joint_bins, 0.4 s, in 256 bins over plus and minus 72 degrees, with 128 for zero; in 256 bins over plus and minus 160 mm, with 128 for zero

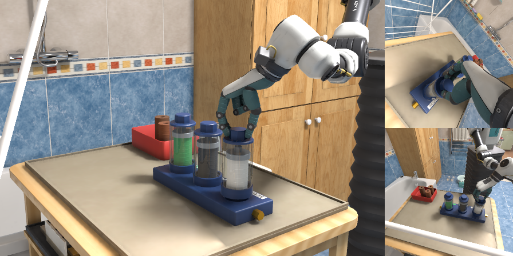R joints 46 -5 54 -41 -100 88, 580 -292 994, 1 0 -100, -3 -100 0, 30, tips 15 24 124, 24 68 125, 6 69 125, -10 43 56, -22 42 51. Torso joints 447. Base. Camera 1429 112 1244, -83 -50 -25, -52 85 0

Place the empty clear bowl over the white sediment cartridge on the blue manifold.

133 128 119 129 124 141 90 124 94 141 130 146 133 129 146 135 128 128 128 128 128 128 128 128 128 128
